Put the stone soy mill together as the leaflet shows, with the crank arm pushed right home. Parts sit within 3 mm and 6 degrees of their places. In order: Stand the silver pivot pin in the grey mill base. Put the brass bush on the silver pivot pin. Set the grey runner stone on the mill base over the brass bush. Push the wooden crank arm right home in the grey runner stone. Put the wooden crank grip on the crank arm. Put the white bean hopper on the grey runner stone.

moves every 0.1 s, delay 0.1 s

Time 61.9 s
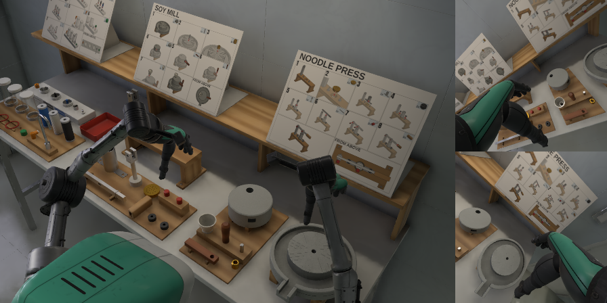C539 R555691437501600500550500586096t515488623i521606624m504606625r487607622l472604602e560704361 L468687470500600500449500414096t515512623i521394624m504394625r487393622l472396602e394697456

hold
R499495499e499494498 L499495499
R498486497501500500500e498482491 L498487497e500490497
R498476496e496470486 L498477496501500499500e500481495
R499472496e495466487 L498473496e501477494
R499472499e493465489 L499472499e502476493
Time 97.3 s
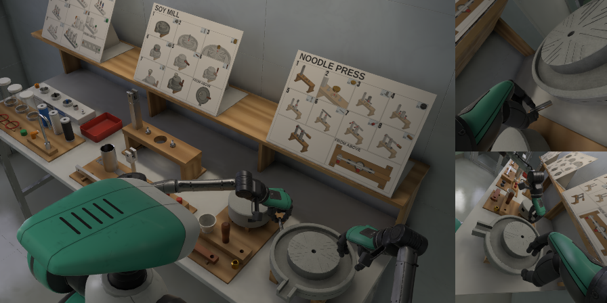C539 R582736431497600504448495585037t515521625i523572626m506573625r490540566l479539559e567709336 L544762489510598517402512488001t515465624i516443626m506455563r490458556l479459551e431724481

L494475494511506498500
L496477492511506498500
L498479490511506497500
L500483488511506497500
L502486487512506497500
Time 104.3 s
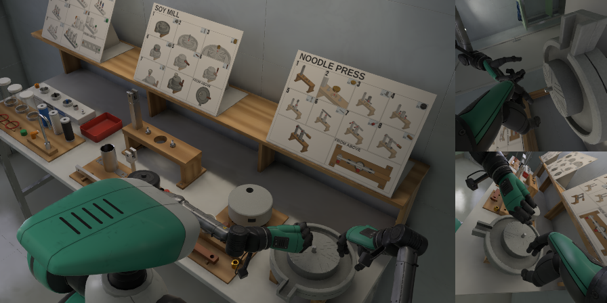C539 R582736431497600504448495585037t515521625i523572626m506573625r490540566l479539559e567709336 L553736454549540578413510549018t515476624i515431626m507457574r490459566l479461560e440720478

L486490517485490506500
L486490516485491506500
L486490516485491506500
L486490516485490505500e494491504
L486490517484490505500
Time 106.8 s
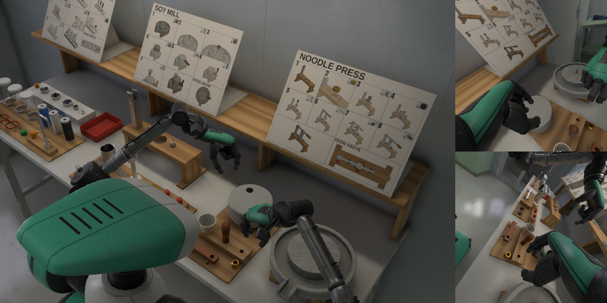C539 R518740452497600503430495571037t515521625i523572626m506573625r490540566l479539559e566713357 L501717501520592466407507465018t515476624i515431626m507457574r490459566l479461560e402719486

R471530509500497500500 L476494520483494496500
R484538505501498500500 L476495520484494496500
R494541501 L476495519484494496500
R499538499 L479495516486494496500
R500531499 L484496513489496497500
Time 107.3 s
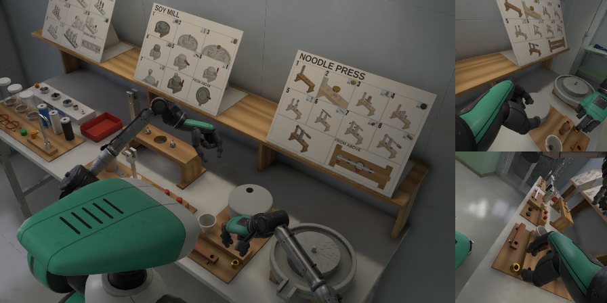C539 R507758455497600503427495568037t515521625i523572626m506573625r490540566l479539559e564720364 L488714511533575443412502453018t515476624i515431626m507457574r490459566l479461560e393722484

R500520500500500500500 L490498508494498498500
R501509500 L496499503
L499499500499500500500
hold
hold
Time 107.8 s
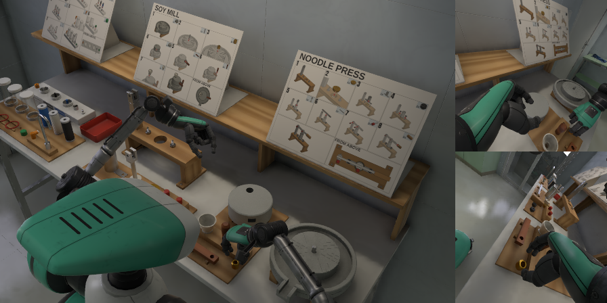C539 R507765455497600503427495568037t515521625i523572626m506573625r490540566l479539559e563724363 L485713513536569438413501450018t515476624i515431626m507457574r490459566l479461560e391722484

hold
hold
R500499500
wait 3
R500506500
R501513500
R501517499
R501517499
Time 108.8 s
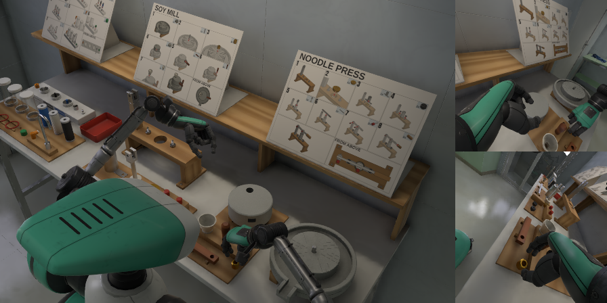C539 R507768455497600504427495568037t515521625i523572626m506573625r490540566l479539559e563725363 L485713513536570438413501450018t515476624i515431626m507457574r490459566l479461560e391722484

R500514499
R500511499
R500507500
R500502500
hold
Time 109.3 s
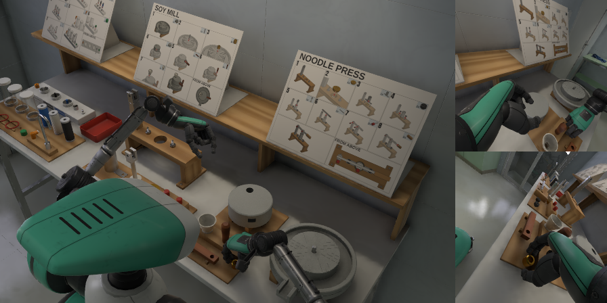C539 R507775455496600503427495568037t515521625i523572626m506573625r490540566l479539559e562728362 L485713513536570438413501450018t515476624i515431626m507457574r490459566l479461560e391722484

hold
Rt500504500i500495500m500497500
Rt500506500i500493500m500495500
Rt500506500i500493499m500495500
Rt500505500i500493499m500495500
Rt500505500i500494500m500495500
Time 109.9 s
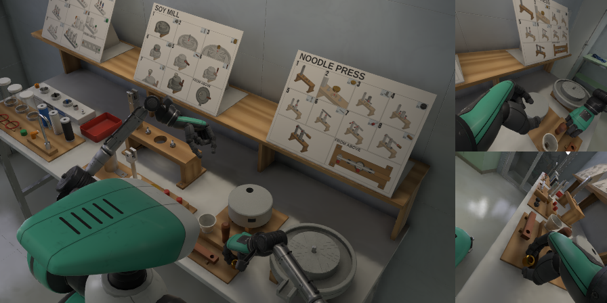C539 R507774455496600503427495568026t515526625i523566626m506568625r490540566l479539559e562728362 L485713513536570438413501450018t515476624i515431626m507457574r490459566l479461560e391722484

Rt500505500m500495500
Rt500500499i500501500m500495500
Rt500500499m500498500
Rt500507499i500495499m500499499
Rt501511498i499493499m500498499r500500497l500500497
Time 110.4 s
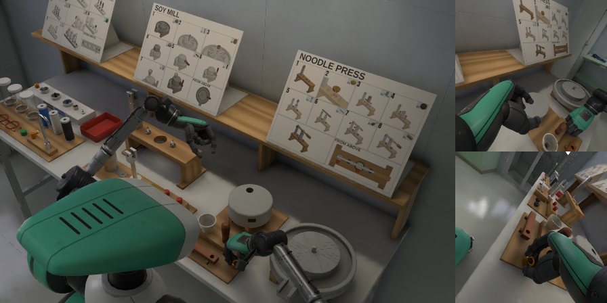C539 R507774455496600503427495568020t515528624i524563626m506562626r490540566l479539559e562728362 L485713513536570438413501450018t515476624i515431626m507457574r490459566l479461560e391722484

Rt500507499i500495499m500499499
Rt501507499m500498499r500500497
R500498500t501508498i499495498m500497498r500500497l500500498e501496500
R500489500l501501498e502492500
R500476500t501509498m500497499r500500497l501501498e503490501
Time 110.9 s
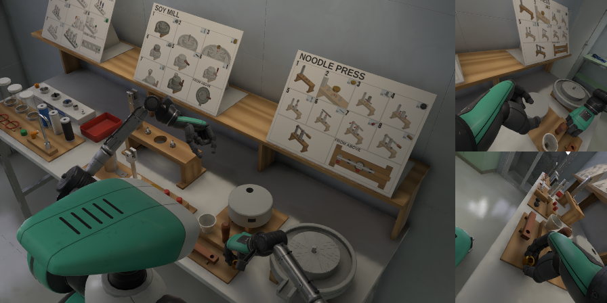C539 R507774455497600503427495568017t515530625i524561626m506563625r490540562l479540556e562727362 L485713513536570438413501450018t515476624i515431626m507457574r490459566l479461560e391722484

R499463499i499495499l500501498e504487502
R500453500r500501498l500500498e505483503
R502447500500501500500t502509498l500501498e504479504 L500499500
R506447499500503501500i499494498m500496499r499501498e504479502
R517454498500509501500r499501498l500501499e505480494
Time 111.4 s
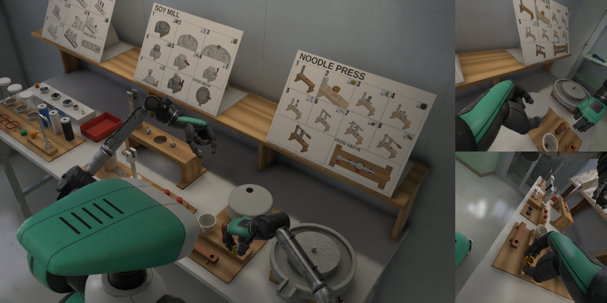C539 R508754455497600504427495568017t515530625i524561626m506563625r491541559l479541553e564719363 L485713513536570438413501450018t515476624i515431626m507457574r490459566l479461560e391722484

R528466497499515500500t502510497i499493498
R534478496500518500500r500501499l500500499
R535489496500519500500r500501499
R535496496500519500500i498493498m500496498
R535499497500519500500
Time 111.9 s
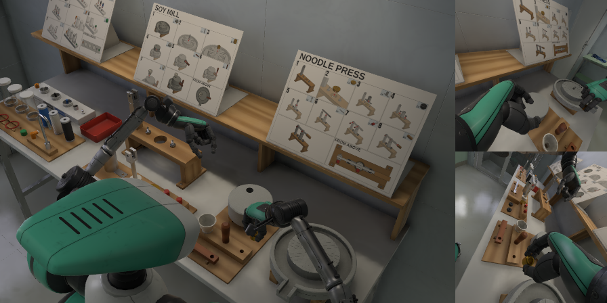C539 R522739453497600505448494585017t515530625i525561626m506563625r490542556l478542551e567712356 L485713513536569438413501450018t515476624i515431626m507457574r490459566l479461560e391722484

R535500497500519500500t502511497r500501499
R534500497500519500500
R534500496500519500500
R535500496500519499500
R535499496500519499500
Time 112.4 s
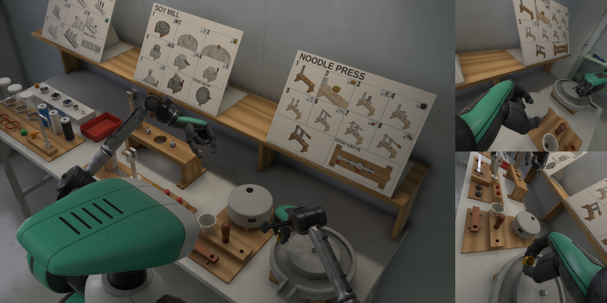C539 R540739452498600505480494598017t515530625i524561626m506562625r490543556l478542551e568710346 L485713513536570438413501450018t515476624i515431626m507457574r490459566l479461560e391722484

R534499497500519500500e500494490
R534500497500519500500
R533501497500518500500
R525505497500513500500
R516508498500508499500
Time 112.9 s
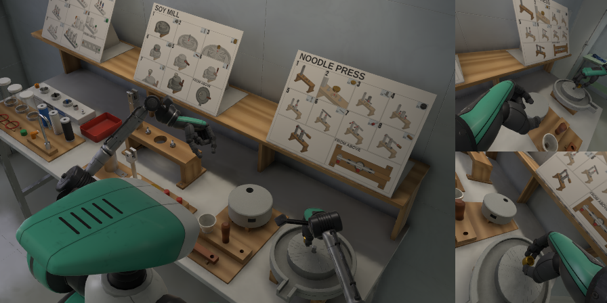C539 R559739451500600506515494599017t516530625i524561626m506562625r490543556l478542551e568709341 L485713513536570438413501450018t515476624i515431626m507457574r490459566l479461560e391722483

R507506499500504499500
hold
hold
hold
hold
R500501501499500501500
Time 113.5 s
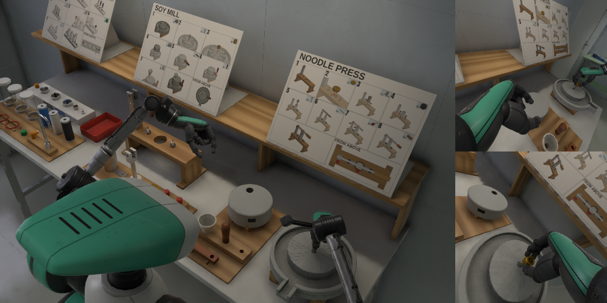C539 R563741450501600506523494597017t516530625i524561626m506562625r490543556l478542551e567709340 L485713513536570438413501450018t515476624i515431626m507457574r490459566l479461560e391722484

R500502501499500503500
R500504501499500503500
R500504501499500503500
R500503501
hold
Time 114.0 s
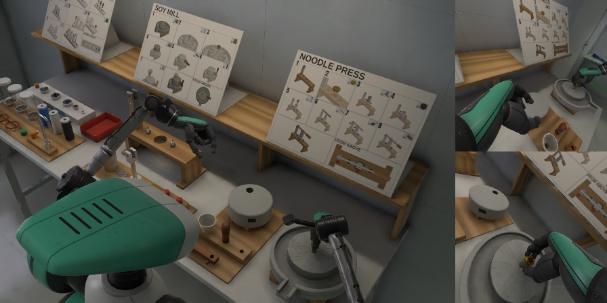C539 R563743451497600504523497597017t516530625i524561626m506562625r490543556l478542551e567710341 L485713513536570438413501450018t515476624i515431626m507457574r490459566l479461560e391722484

hold
hold
R499501499
R499503499
R500506500
R500508500
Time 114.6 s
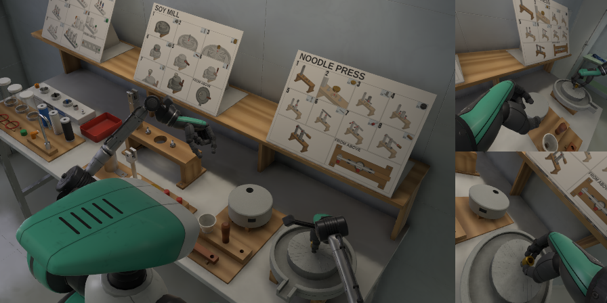C539 R563744451497600504523497597017t516530625i524561626m506562625r490543556l478542551e567710341 L485713513536570438413501450018t515476624i515431626m507457574r490459566l479461560e391722484

R500510500
R500511499i499492497m500497499
R500508499
hold
hold
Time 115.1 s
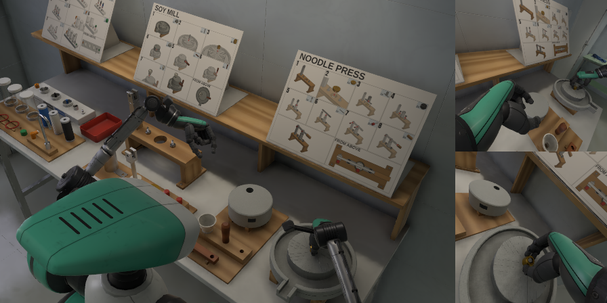C539 R563749451497600504523497597016t515530625i525560625m506562625r490543556l478542551e567712341 L485713513536570438413501450018t515476624i515431626m507457574r490459566l479461560e391722484

hold
R500499500t501505499i499496499m500499500 L506508501
R500498500t501500500i500500501m500499500 L513516503
R500498500t500499500i500501500m500501500 L517522504
R500496500t500498500i500501500m500502500 L518523505499501500500
R499486500t500498500i500502499m500503500 L518524505
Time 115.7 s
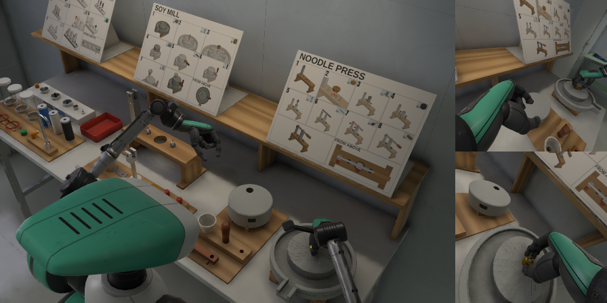C539 R563749451497600504523497597019t516529625i525562626m506563625r490543556l478542551e567712341 L489718515536569438413501450018t515476624i515431626m507457574r490459566l479461560e394724484

R498477502501501501500t500498500i500503500m500503500 L518523505
R492478510503505505500t500493500i500510500m500508500r500498504l500499503 L518524504500501499500
R486485518506510508500t500489500i499514500m500512500 L518524504
R482492523507512510500m500509500r500498507l501498506e501500514 L519524505e514504500
R481496524508513510500m500505500 L519523505499500500500
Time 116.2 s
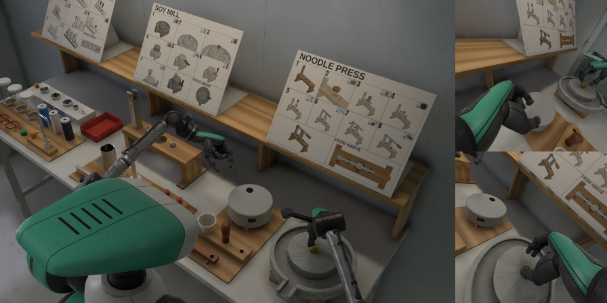C539 R560740455491599509530494595036t515521625i525572626m507572625r490541559l478541553e568711344 L499731517535568436412501453018t515476624i515431626m507457574r490459566l479461560e403728483

R481497524508513510500r500500504l500500503 L518523505499501500500
R481498523508513511500r500500502l500500502 L518523504
R481500524508513511500r500500502l500500502 L518523504
R480502524508513511500 L518523504500500499500
R480505524508513511500r500500501 L516521504500501499500
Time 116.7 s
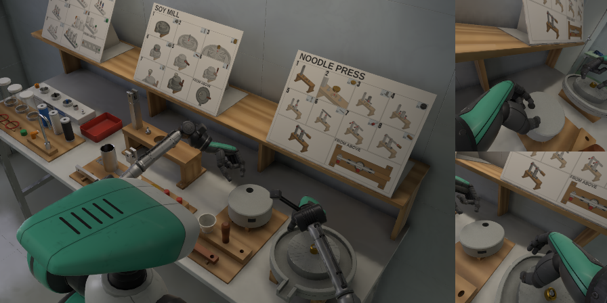C539 R549739468476593526554490584047t515516625i524577626m507577625r490540565l478539559e567713353 L509744520534568435411500454018t515476624i515431626m507457574r490459566l479461560e413730483

R480507524509513510500 L514517504
R480510524509513510500e494513519 L508509502
R480511523508513511500
R480514523508513511500
R479516523508513510500
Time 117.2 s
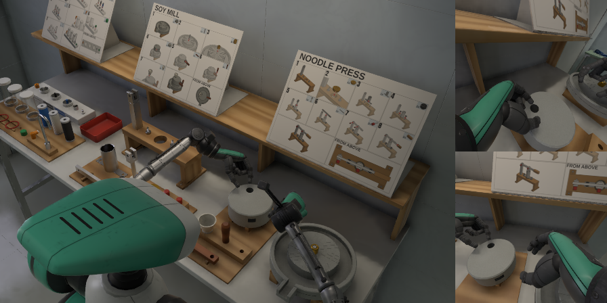C539 R538742482467582546574492567047t515516625i524577626m507577625r490540566l478539559e564720363 L515751521534567434411501455018t515476624i515431626m507457574r490459566l479461560e420730482

R480517523508513510500 L500500500
R481517522507513510500
R485514518506510508500
R489509512505507505500
R494504506503504503500e495504506
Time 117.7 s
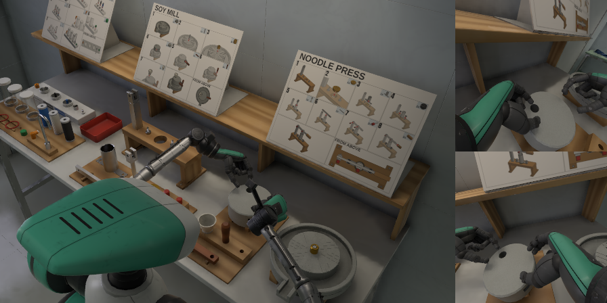C539 R528750494466569564588499548047t515516625i524577626m507577625r490540566l478539559e556732374 L515751521534567434411501455018t515476624i515431626m507457574r490459566l479461560e420730482

hold
hold
hold
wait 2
Lt500501500i500497500m499499501
Lt500515502i500481499m499496511r500501505l500500501
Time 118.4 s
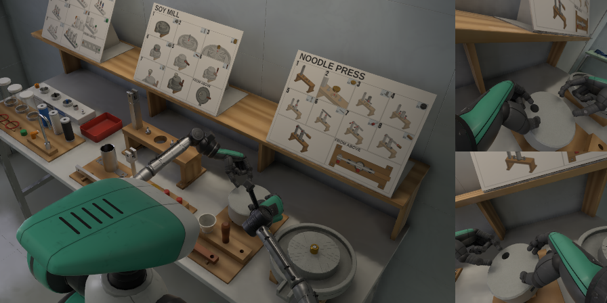C539 R526751496466566567589500545047t515516625i524577626m507577625r490540566l478539559e555733375 L515751521534567434411501455018t515476624i515430626m507457574r490459566l479461560e420730482

Lt498536498i500465495m498473535r498491529l500500515
Lt498548488i503454487m497436538r494458547l496480540
Lt499542482i504463485m498422519r496422535l492438538
Lt499526484m500445500r498422508l488418507
Lt502512490i503488492m501476494r502457493l494440486
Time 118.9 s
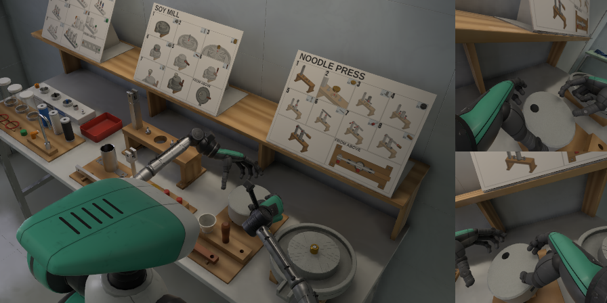C539 R526751496466567567589500545047t515516625i524577626m507577625r490540566l478539559e555733375 L515751521534567434411501455096t513529613i518378612m503386614r485402616l472420606e420730482

Lm501490496r502483492l500475483
Lr501493496l501491491
Rt499499500i500503500
Rt499487500i500517498m500509499r500499505l501499501
Rt499469496i499532493m499526496r498509529l501498514 Lr500499499
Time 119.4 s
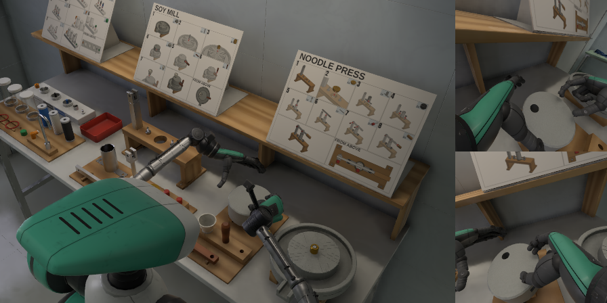C539 R526751496466567567589500545049t515515625i524580626m507578625r490540566l478539559e555733375 L515751521534567434411501455096t515536606i521370607m504370608r487370605l469375584e420730482

Rt500457487i497539487m498541489r496543547l497520540
Rt500463483i497533485m498537487r494580534l492562539
Rt500478485i498521488r497573511l488583508
Rt500491492m499513492r502541494l493560487
Rt500497496r503517492l499525484
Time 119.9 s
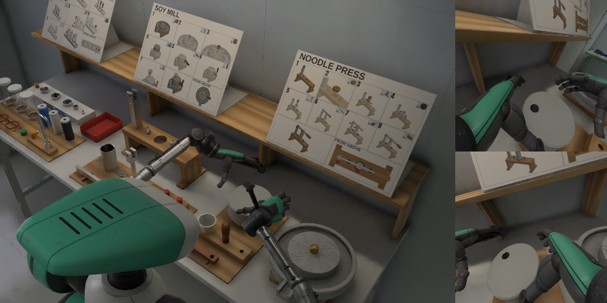C539 R526751496466566567589500545096t515465608i521628609m504625612r485618612l469609598e555733375 L515751521534567434411501455096t515536606i521370607m504369608r487369604l469375583e420730482

Rr502510494l501508491
R500505500t500506506i500493506m500494506r501499503l503496504 L500505500t500495505i501506505m500506505r500506505l502504505
R500514501t500512510i500488510m500489510r500493506l502495505 L501513499t500489509i501511509m500512509r500511509l503509510
R499521501t500510508i500495503m500498500r500495504l501499501 L502521499499500500500t500492507i500502501m500501500r500506505l501504505
R500523502t500499499i500497502m500498501r500498501l501498502 L502524499t500487507i499506503m500503500r500504504l501503503
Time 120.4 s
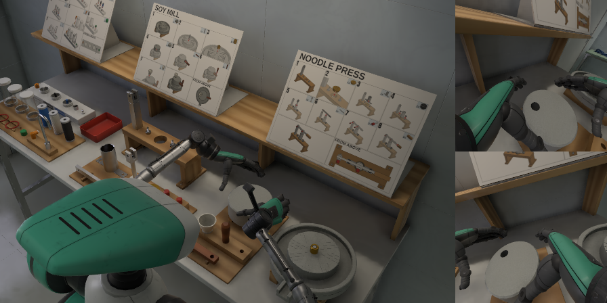C539 R526755496466567567589500545096t515472614i521622615m504622616r488623611l471616593e554734375 L515755521534567434411501455096t515529613i521378613m504377615r487377611l471381590e420731481

R500523502499500500500t500499499i500497502m500496503r500496503l500499501 L501524499t500502499i500504503m500504503r500502502l500503503
R500521501m500496503r500496503 L501522499t500502499i500502503m500503504r500504503
R500515500t500502502m500496503e499503499 L501516498t500503498i500501502m500503503
R500507500t500502501m500499501 L501507499500500501500t500498501i500502502m500502502
R500501500t500502501 L500501500t500495502i500505502m500503501
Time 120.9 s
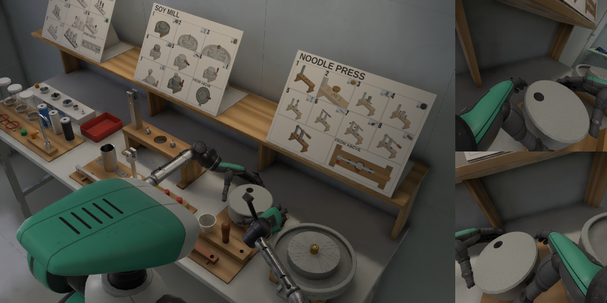C539 R526766497466567566589500546096t515473614i521618617m504619617r488619614l472616594e552739375 L516766521534567434411500455096t515526614i521380616m504380617r487381614l471385594e423734479

Rt500504502i500498501m500499500 Lt501480508i500513505m500507503
Rt501516507i500490504m500494502 Lt500496502i500503501m500501500
R499499502t500501501i501500500m500500501 L501499498t500492504i500504502m500502501r500502502l500503502
R497500505m500502500 L503500494t500508496i500493497m500497499r501500500l501500500
R496500508t501493497m500503499 L504501491t501509496r500499499l500499499
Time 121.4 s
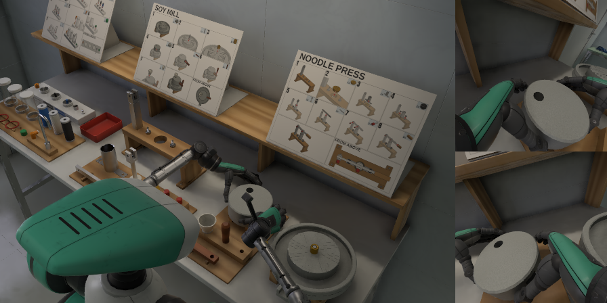C539 R526766498466567566589500545096t515480618i521614619m504617619r488619614l472616594e552738375 L516765520533567434411500455096t514518619i521388619m504384618r487382615l472387595e423734479

R495500509i500502499 L505501490t502509496r500499499
R496500509t500499499 L505500491t501503499
R496500509 L505500491t500499500
R497500508 L504500492i500499500r500502501l500499500
Rt505501501 Lt503492504i500504502m500502501r500505503l500503502
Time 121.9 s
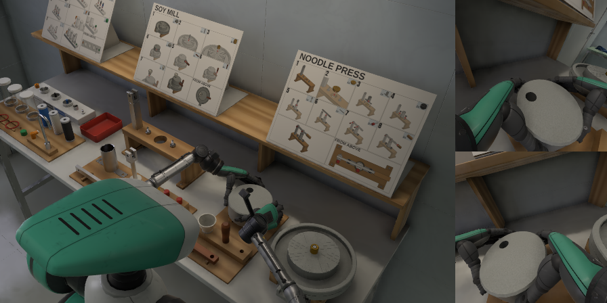C539 R524766502466567566589501546096t510475615i521619616m504618618r488619614l472616594e550739379 L518766516533567434411500455096t512526615i520381616m504382618r488381614l472386595e421737479

Rt507501501 Lt506487506i501509504m500504501
Rt508501501i501497502 Lt506486506i501511505
Rt509502501 Lt507488505i501510504
Rt506500500i501498501m500495503r500496503l500495504 Lt507478508i500515506m499505502
Rt505500500 Lt508463509i500523507m499510502
R499501504m500495503r500496503l500495504 Lt508458509i500526508m500512503
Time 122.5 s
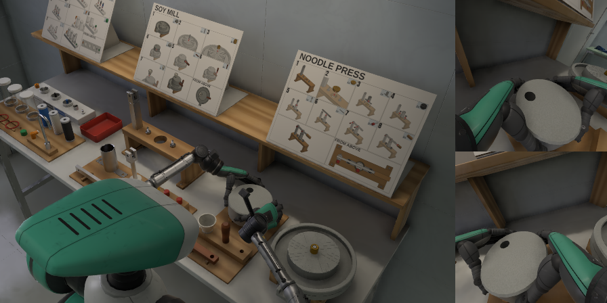C539 R523766502465567565589500546096t511475615i520620616m504617619r488618615l472614595e550739379 L517766516533567434411500455096t512524616i520381616m504383618r488386617l472389597e420737478

R498501506t505508504i500493503m500498500r500496503 L506502495t508456508i500528508m500513503r500502501l500501501
R498501507t505525509i500485506m500494501r500497502 L507502493
R497501508t507541510i500477508m500488502 L507502491t509456508i500528508l500501501
R497502510t508546509i501474508m501486502 L508502490t506454508i501525508
R497502511 L509503490
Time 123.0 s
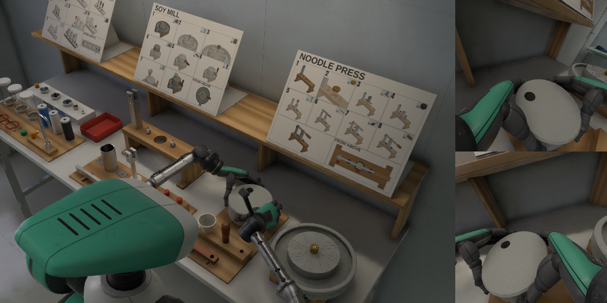C539 R523766502465567565589501546096t508476616i519619616m503616620r488612619l472609599e549739380 L517765515533567434411499455096t510523617i519381616m502385619r488388618l472390598e420737479

R496500511t509545508 L509501489e496503499
R496497511i501475508 L509498490e496502500
R496492511 L509493490e496501500
R496487510 L508489490
R495482508 L507483489t510455508i503526509r500505502
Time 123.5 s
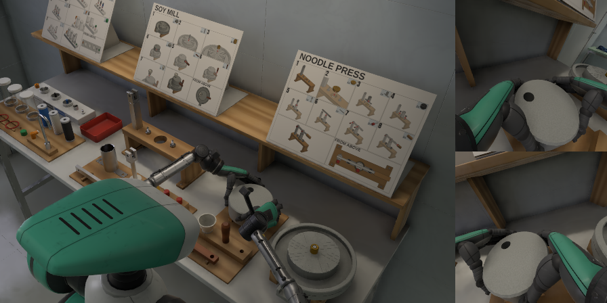C539 R523765503465567565589502546096t504478616i518619616m502616619r488612619l472609599e549738380 L518765515533567434411498454096t505522617i517380615m501384619r487388618l472390598e419737479

R494477506t512544508r500494502 L506478488
R493474505e500488510 L505475487
R493473504 L505475487
R493478505501499499500 L505479487
hold
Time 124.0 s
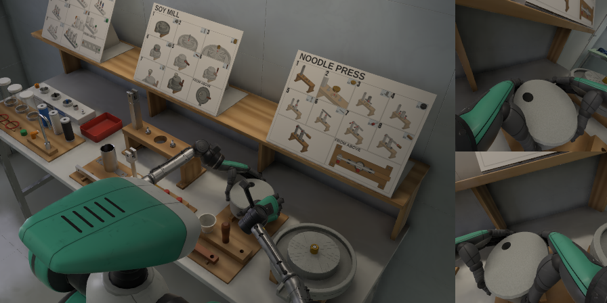C539 R524759504466567566589501545096t500479616i518620615m502617619r487612619l472609599e550735382 L518758516534567434412498453096t501520617i517379615m500382618r487387618l472390598e418735480

R493490505 L505491488
hold
hold
R494481501501497500500 L505482483501501499500
R495471497501495500500 L505472479501499499500
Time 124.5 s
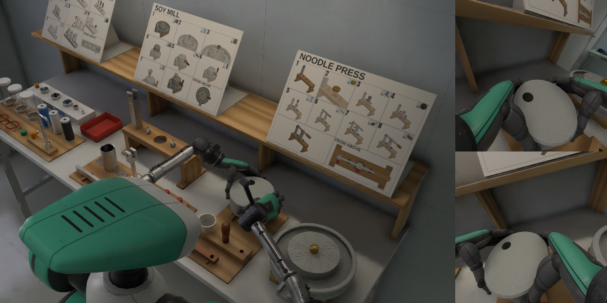C539 R524757504466567566589501545096t500479617i518620615m502617619r487612619l472609599e550735382 L518757516534567434412499453096t500519617i517379615m500382618r487387618l472390598e418734480

R496462494501494499500 L506464476501497499500
R496460492501493499500 L505462474501496499500
R497458491501492500500e511480496 L506461473500496499500
R498460490501492500500e511479494 L507462471500495499500
R501462487501491500500 L511464468501494499500
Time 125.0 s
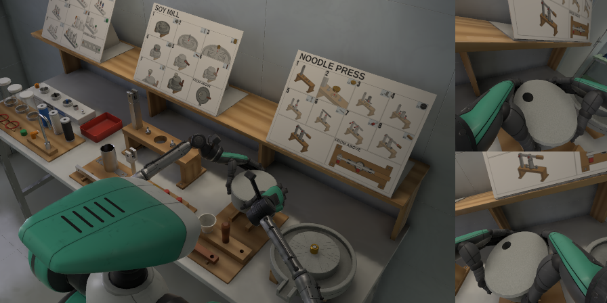C539 R526744499460567562585501553096t500480617i518620615m502618619r487613619l472609599e556729377 L519744510540567437417498445096t500519617i517379615m500382618r487387618l472390598e411734481

R504466484501489500500 L514468465501493499500
R508473480501488500500 L518475461500492499500
R511478479501488500500t515543508 L522481460500491499500
R513484478501488500500 L524487459501491500500
R513488478501487500500 L525490460501491500500e511497501
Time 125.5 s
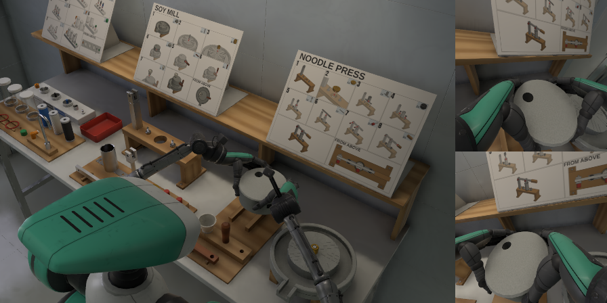C539 R533733488450568554575502566096t499481617i517621615m501618618r486613619l472609599e563723366 L525733498550567444427497432096t499519617i517379615m501382618r487387618l472390598e407732482

R513491478501487500500 L525492460500491499500
R512491478502487500500 L525492460500491499500
R512491478502487500500 L526492460501490499500
R512491478502487500500 L526492461501490499500t515457508r501506502
R511491478501487501500 L526492461501491499500
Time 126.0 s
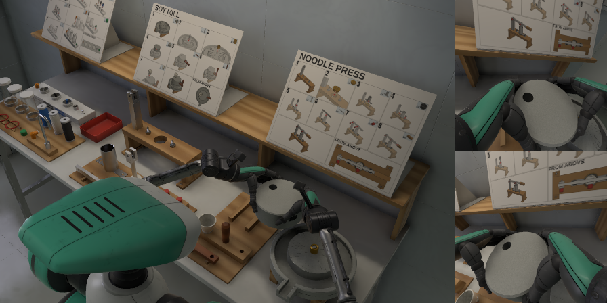C539 R546733475440568543560503580096t499481617i517621615m501618618r486613619l472609599e566721351 L536733483559567455442496419096t499519617i517379615m501382618r487387618l472390598e413733481

R510492478501487501500 L526493462501491500500
R510491478501487500500e501497491 L526493462501490500500
R509492478501487500500e501497493 L526493463500490499500
R509491478501487500500e500499496 L527493463500491499500
R509492478501486501500e500500498 L527493464501491500500
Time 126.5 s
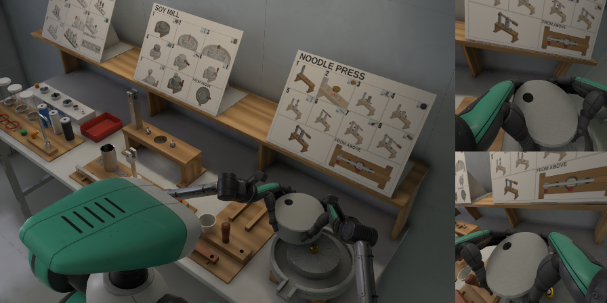C539 R559733462432567530544504590096t497481617i517621615m501618618r486613619l472609599e566720343 L547733468566568467459496409096t498519616i518380615m501383618r487388618l472390598e428736477

R508492478501486501500 L527493464501490500500
R506493478501487500500 L526494466501490500500e540492481
R502494483501489500500 L522496472501493499500
R496497489501491500500 L517498480501495499500
R490497495501493500500 L511498488
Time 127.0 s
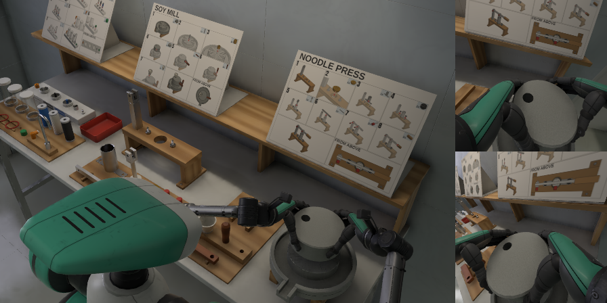C539 R571734450428566518528505596096t496482616i516621615m500618618r486613618l472609599e566720342 L558733453570568479475496403096t497519616i518380615m501383619r487388619l472390598e445735469

hold
R484492502
hold
L505493496
R482493502500495501500 L503494497500500500500
